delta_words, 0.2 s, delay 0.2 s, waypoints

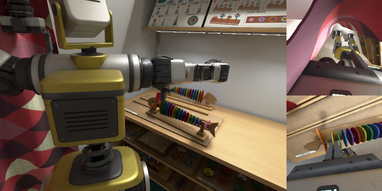R 135 384 861, 0 100 0, 71 0 -70, 3. L -394 87 555, 0 100 0, 98 0 22, 110. Base. Camera 520, 1 38 92, 100 -3 0

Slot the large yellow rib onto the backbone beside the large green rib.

R down 1 close 3 L right 0 B499500500
